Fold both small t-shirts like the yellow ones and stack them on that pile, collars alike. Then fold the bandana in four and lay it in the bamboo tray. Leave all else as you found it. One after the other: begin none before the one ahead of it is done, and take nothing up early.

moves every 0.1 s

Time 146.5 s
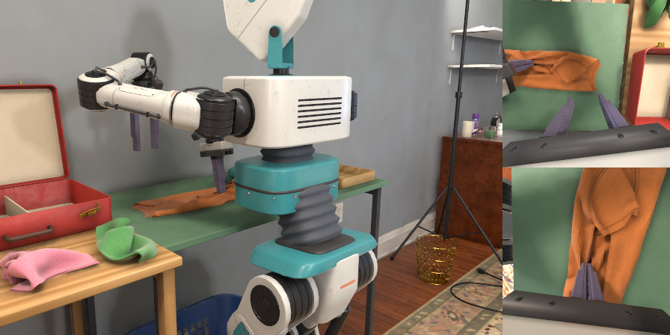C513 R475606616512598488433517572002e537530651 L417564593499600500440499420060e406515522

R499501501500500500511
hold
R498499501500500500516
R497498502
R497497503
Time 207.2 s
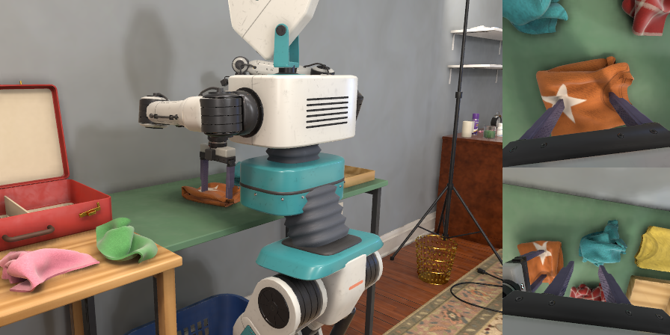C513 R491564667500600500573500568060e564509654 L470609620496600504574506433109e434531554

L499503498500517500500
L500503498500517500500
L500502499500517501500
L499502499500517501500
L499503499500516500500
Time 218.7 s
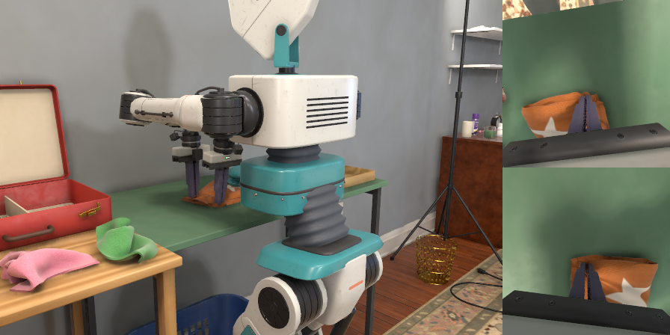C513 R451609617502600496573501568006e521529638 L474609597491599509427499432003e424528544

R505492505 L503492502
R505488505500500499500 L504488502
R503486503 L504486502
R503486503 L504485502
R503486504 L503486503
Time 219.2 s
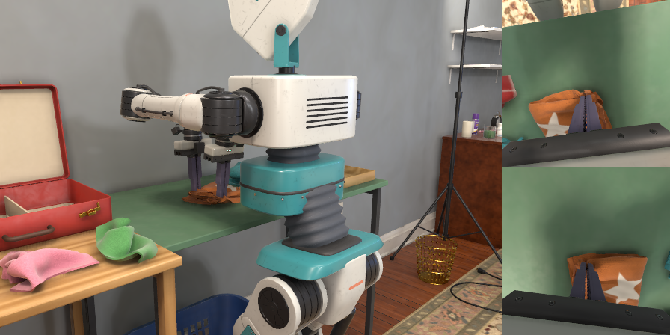C513 R453603619504600496573500568005e523526640 L476603598491599509427500432003e425524545

R504486503500500499500 L503486502
R504486503 L503486502500500499500
R503486503 L503487502
R503487503 L503488502
R502492502 L502492501
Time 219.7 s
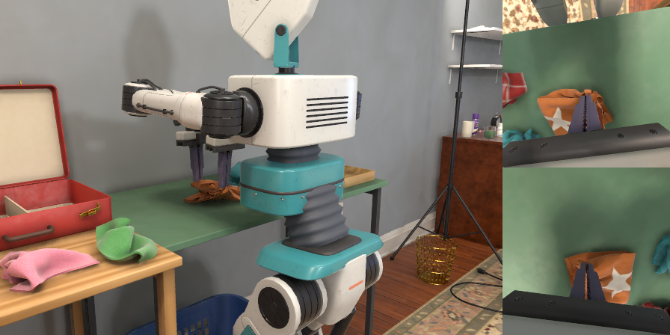C513 R455595620504600496573500568005e525522641 L478595600492599509427500432003e426521546

hold
hold
hold
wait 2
R498510497 L498510498501500500500
R495519495 L496520497502500500500
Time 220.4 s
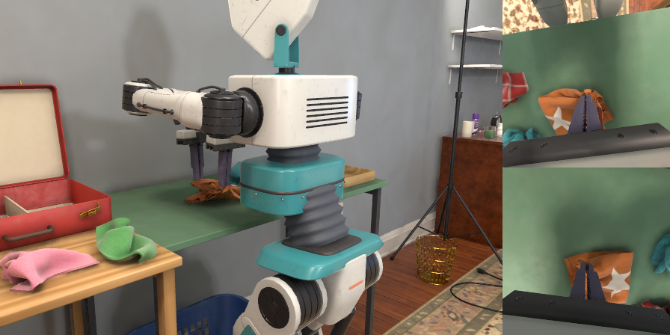C513 R455596620504600496573500568005e524522641 L478596599492599509427501432003e425521545

R494522494501500500500 L495522496503500499500
R494519494 L495520497503500499500
R495516495 L496517497503500500500
R496514496500500501500 L497514498503500500500
R496510497 L498510498503501500500
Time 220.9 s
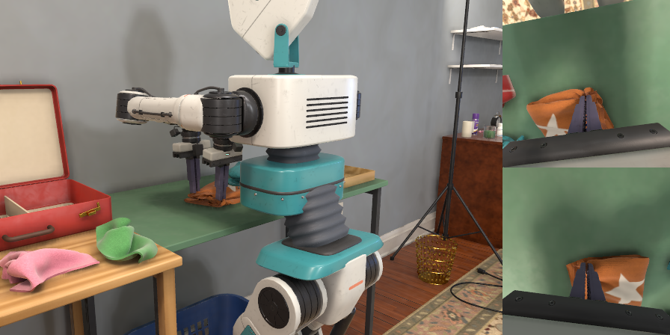C513 R452606617504600497573499568005e521527638 L475606598493599515427505432003e422527542

R496506496500500501507 L498506499503501500500
R497503497 L499503499
R498502498500500500519
R498501499
R499501498500500500531
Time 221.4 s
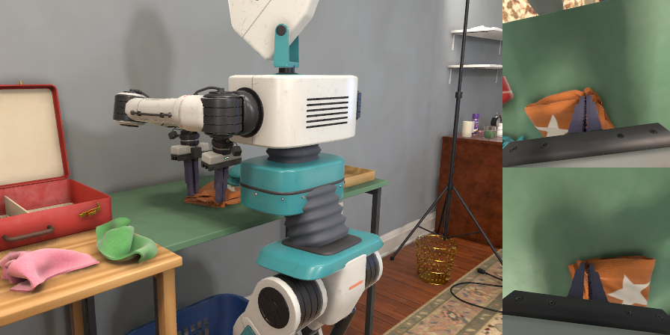C513 R450607616504600497573500568009e520528637 L475608597493598517426507433003e421528540

R499500498 L500501500
R498498499500500500509
R498493499502500497500
R498488498503500495511
R497486497504500495500
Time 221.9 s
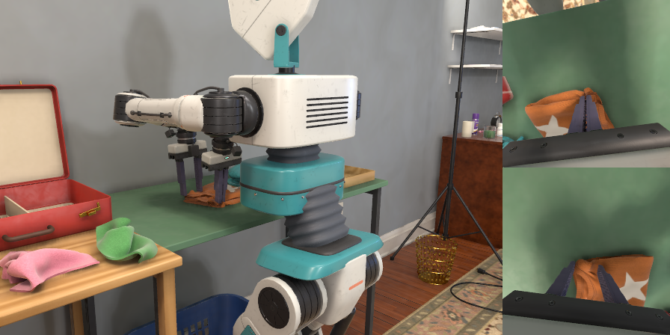C513 R449606615506600498573496568055e516527634 L475608597493598517426506433003e421528540

R497487498504500495500
R497496497502500496500
R496504497
R498505498
R499502499
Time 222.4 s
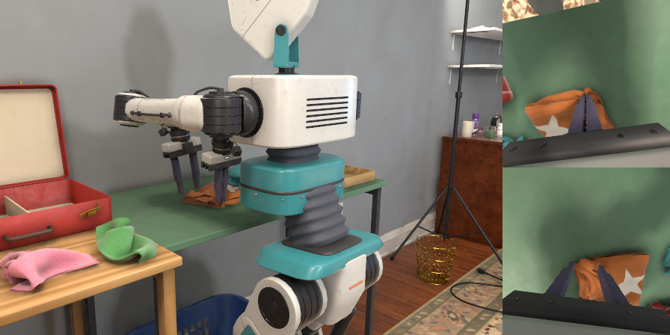C513 R448603614513599502573489568056e512526629 L475608597493598517426507433003e421528540

hold
hold
R501505499
R502510497
R502512497500500501500
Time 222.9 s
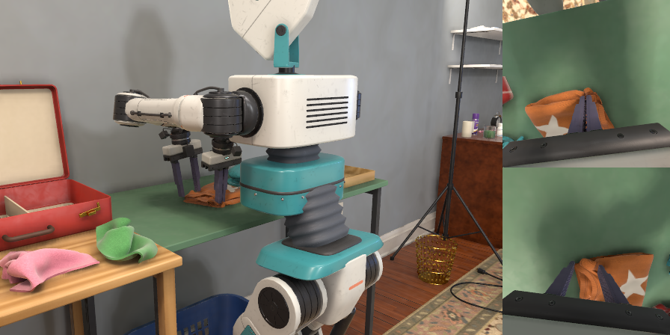C513 R448606613513599502573489568056e512527629 L475608597493598517426507433003e421528540

R501511498
R501507499
R501502499
hold
hold
hold
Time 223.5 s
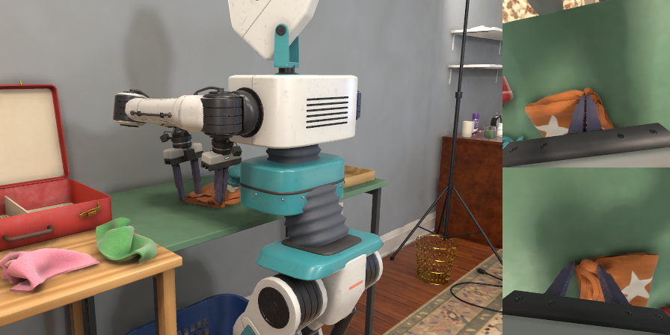C513 R449608612512599502573490568056e512528629 L475608597493598517426507433003e421528540

R500502500
R500503500
R500504500
R500503500
R500503500
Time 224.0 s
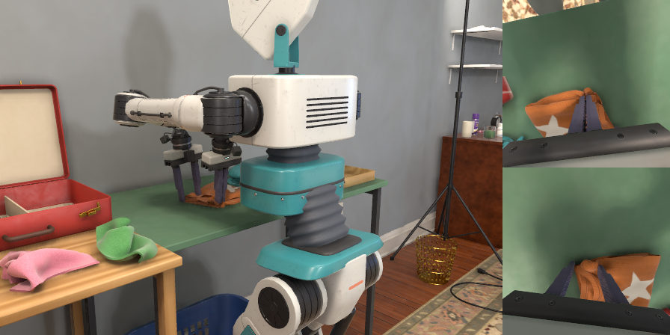C513 R449609612512599502573490568056e512529629 L475608597493598517426507433003e421528540

R501503500
R501503500
R500503500
R500503500
R501504500
hold
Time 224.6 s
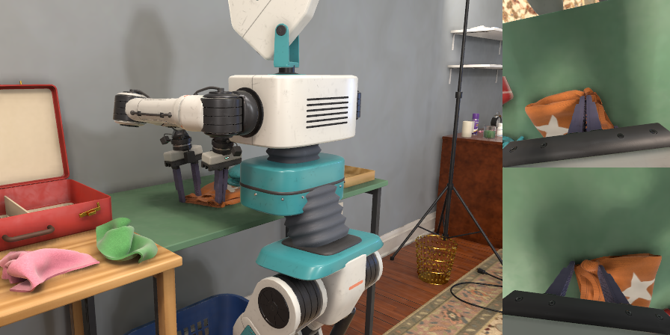C513 R449610612512599503573490568056e512529629 L475608597493598517426507433003e421528540

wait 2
R502504501500500499490
R503504503500500498490
R504504503500500498490
R505504504501501498500
R504504504501501498490
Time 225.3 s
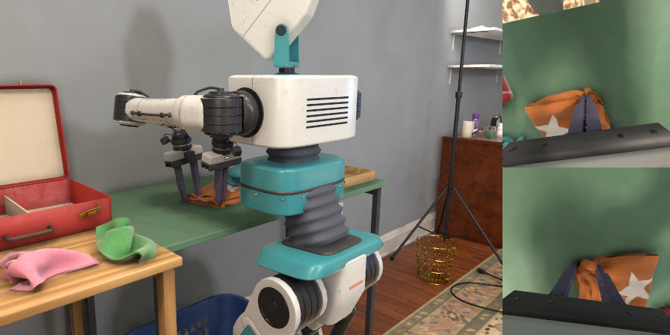C513 R450610613514599503573487568047e512529629 L475608597493598517426507433003e421528540

R504504504502500498490
R504504503502500498490
R504504503502500497490
R503504503501500498490
R504503503501500499490
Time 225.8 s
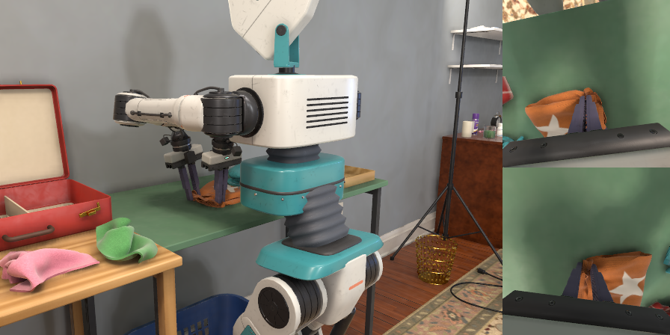C513 R452610615518598507572482567021e511529628 L475608597493598517426507433003e421528540

R503503503501500500490
R503504503500500500490
R503504503
R504504504500500500493
R503504503500500500493
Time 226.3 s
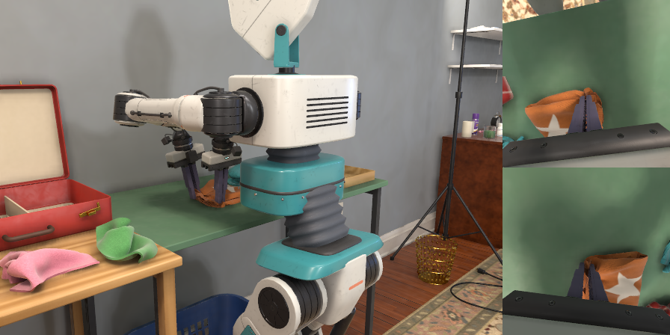C513 R453610616518598508572481567011e512528629 L475608597493598517426507433003e421528540

R502504502500500500495
R501504501500500500495
R501504501500500500495
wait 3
R502497503499500500500 L501495502
R503491505498500501500 L502490503
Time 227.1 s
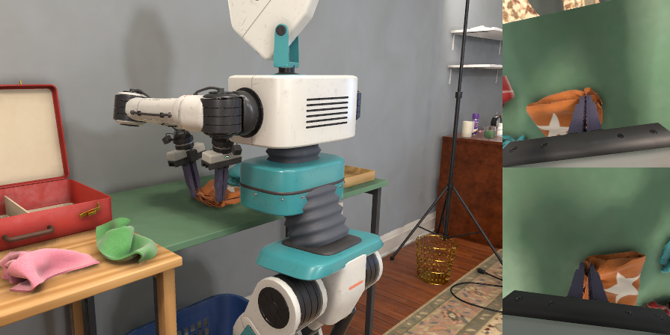C513 R453608617518598506572482567010e512528630 L475606598493598517426507433003e421527540

R504487505498500502500 L503488503500499499500
R503485504498500503500 L503487503
R502484504498501502500 L502487503
R503485504498501502500 L503487502
R503485504498500502500 L503487502
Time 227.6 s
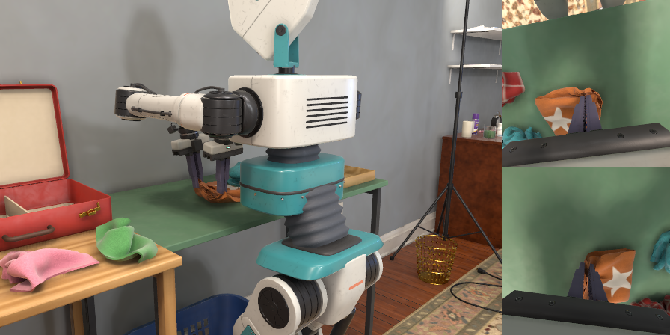C513 R455600619513599503573488567010e518524635 L477599599494598517427507432003e422524541

R503485504498500502500 L504487503
R503485504498500502500 L503487503
R502486504498500502500 L503489502
R501491502498500501500 L502493501
hold
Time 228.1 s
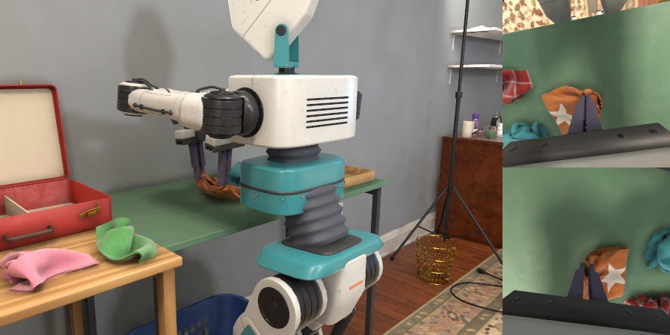C513 R456594621510599500573493568010e522521639 L478594600494598517427507432003e423521542

hold
hold
R504493505500500502500 L504493504501500500500
R508485509500500504500 L508485508502500500500
R510480511500500505500 L511482509503500500500
